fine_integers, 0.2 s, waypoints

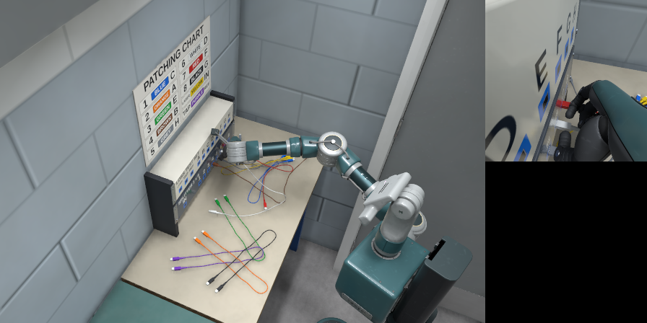R 769 -80 109, 51 12 -85, 26 -97 2, 11, tips 15 29 105, 17 64 109, 7 45 63, -10 43 56, -22 42 51. Base. Camera -102 791 1345, 46 -52 -72, -72 -69 4
76875,-7969,10872,-29441,-3925,-8348,1052,1538,2879,10543,1747,6377,10913,669,4485,6286,-997,4297,5560,-2199,4214,5097,0,0,0

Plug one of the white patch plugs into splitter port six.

75955,-8035,11970,-29459,-3873,-8393,996,1439,2926,10554,1748,6327,10924,668,4488,6278,-1008,4320,5529,-2132,4127,5157,12,3,6
